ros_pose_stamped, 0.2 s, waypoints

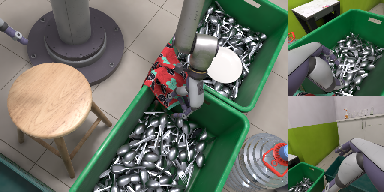R 505 -208 765, 59 45 -67, 74 -62 24, 106, tips 16 -12 136, 28 115 137, 6 116 138, -18 116 134. L 653 250 485, -10 -45 -89, -94 -25 23, 20, tips 17 -21 137, 25 -80 138, 5 -36 98, -11 -31 88. Camera 923 -71 1363, -35 24 -91, 30 94 13
right_pose: {position: {x: 0.5046, y: -0.2083, z: 0.7650}, orientation: {x: -0.807, y: -0.428, z: -0.402, w: 0.065}}
right_gripper: {position: 0.1056}
right_thumb: {thumb_x: 0.0164, thumb_y: -0.0121, thumb_z: 0.1357}
right_index: {index_x: 0.0284, index_y: 0.1147, index_z: 0.1373}
right_middle: {middle_x: 0.0055, middle_y: 0.1158, middle_z: 0.1379}
right_ring: {ring_x: -0.0176, ring_y: 0.1158, ring_z: 0.1339}
left_pose: {position: {x: 0.6533, y: 0.2504, z: 0.4850}, orientation: {x: 0.785, y: -0.572, z: 0.094, w: 0.217}}
left_gripper: {position: 0.0202}
left_thumb: {thumb_x: 0.0169, thumb_y: -0.0214, thumb_z: 0.1370}
left_index: {index_x: 0.0251, index_y: -0.0800, index_z: 0.1384}
left_middle: {middle_x: 0.0055, middle_y: -0.0361, middle_z: 0.0984}
left_ring: {ring_x: -0.0109, ring_y: -0.0306, ring_z: 0.0881}

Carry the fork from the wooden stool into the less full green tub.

right_pose: {position: {x: 0.5045, y: -0.2080, z: 0.7650}, orientation: {x: -0.807, y: -0.428, z: -0.402, w: 0.065}}
left_pose: {position: {x: 0.6487, y: 0.2510, z: 0.5301}, orientation: {x: 0.784, y: -0.573, z: 0.083, w: 0.226}}
left_thumb: {thumb_x: 0.0169, thumb_y: -0.0215, thumb_z: 0.1370}
left_index: {index_x: 0.0256, index_y: -0.0800, index_z: 0.1384}
left_middle: {middle_x: 0.0055, middle_y: -0.0361, middle_z: 0.0987}
left_ring: {ring_x: -0.0109, ring_y: -0.0306, ring_z: 0.0884}
